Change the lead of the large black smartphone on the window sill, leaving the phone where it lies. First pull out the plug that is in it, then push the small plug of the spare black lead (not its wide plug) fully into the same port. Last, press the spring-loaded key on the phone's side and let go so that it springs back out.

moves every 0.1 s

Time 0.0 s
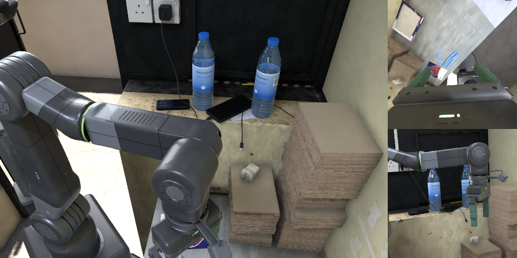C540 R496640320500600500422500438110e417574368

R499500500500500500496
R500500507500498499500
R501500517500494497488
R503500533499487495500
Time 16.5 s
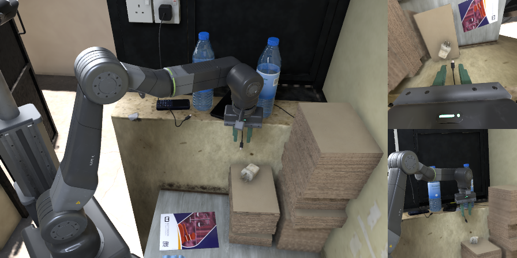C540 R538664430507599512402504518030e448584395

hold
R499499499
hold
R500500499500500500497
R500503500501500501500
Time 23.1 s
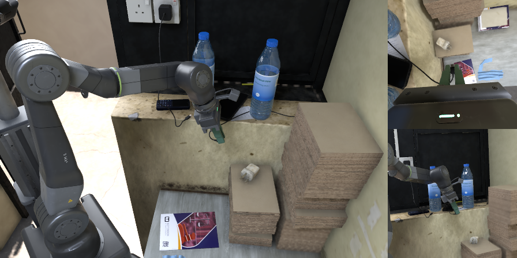C540 R520657422536593499493502400010e420575383

R492494504500473496500
R492494505500473497500
R494495507500474497500
R495496508500474498500
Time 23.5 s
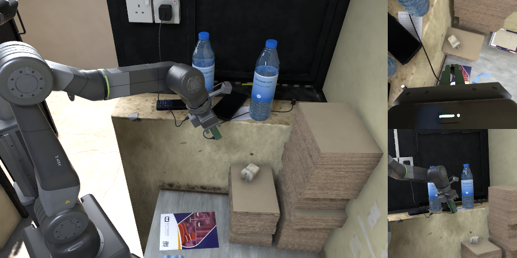C540 R517654425539591514533501406010e414574379

R497496509500473499500
R498497512500473499500
R500498514499473500500
R501498515499473501500
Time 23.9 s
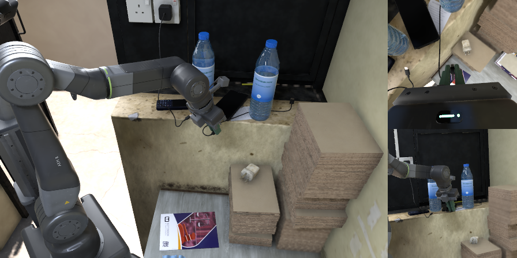C540 R517653430532591528568499427010e416574380

R502498516499473502500
R502500518498474502500
R503502520496475503500
R503504523495476505500
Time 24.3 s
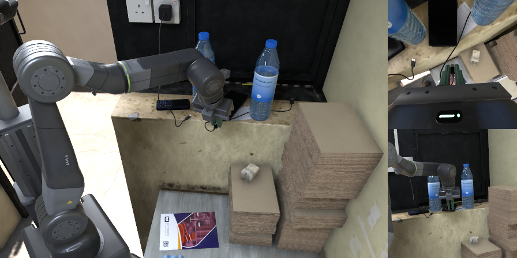C540 R518653439516593534591500459010e425576385

R504506523494479505500
R504506521494483505500
R502504515495489504500
R502503510497493502500
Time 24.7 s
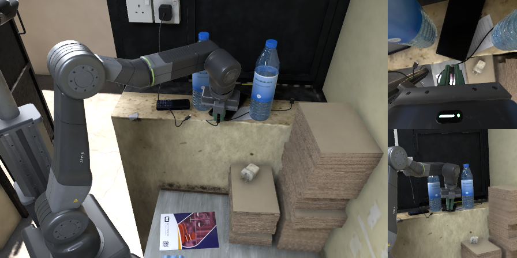C540 R520656448500596528598505483010e436580394

R500501504498496501500
hold
hold
R499500499501501500500
